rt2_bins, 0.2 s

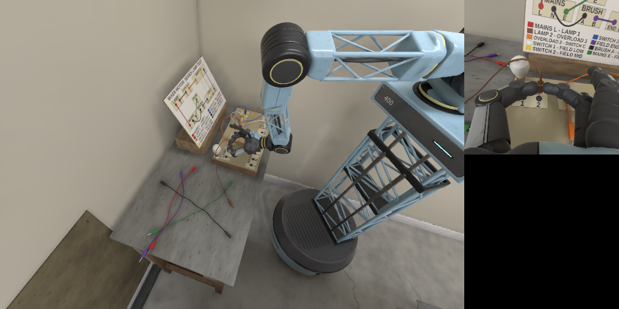R 604 -339 915, 73 -52 -44, -53 -84 11, 6, tips 0 -18 157, 30 95 176, 0 11 160, -30 95 177. Base. Camera 820 333 1732, -20 -58 -79, -96 26 6

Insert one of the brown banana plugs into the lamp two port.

0 128 127 123 126 127 128 255 128 128 128 128 128 128 128 129 129 128 128 128 128 128 128
